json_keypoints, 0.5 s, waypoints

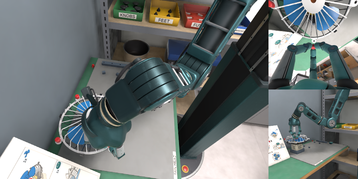R 395 286 178, 0 0 -100, -99 -12 0, 9, tips 0 -13 152, 11 6 152, -11 6 152. Base. Camera 362 426 578, -6 -63 -77, -100 0 8
{"arm": {"points": [394.3, 286.0, 297.7, 408.8, 287.8, 177.7, 380.3, 284.5, 177.6], "thumb": [0.0, -12.8, 151.9], "index": [11.0, 6.3, 151.9], "middle": [-10.8, 6.2, 151.9]}, "base": [0.0, 0.0, 0.000]}

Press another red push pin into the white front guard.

{"arm": {"points": [394.2, 285.2, 285.1, 404.5, 287.1, 165.1, 384.6, 284.8, 165.1], "thumb": [0.0, -3.7, 147.2], "index": [-1.1, -0.1, 145.0], "middle": [1.2, -0.2, 144.9]}, "base": [-0.3, 0.0, 0.000]}
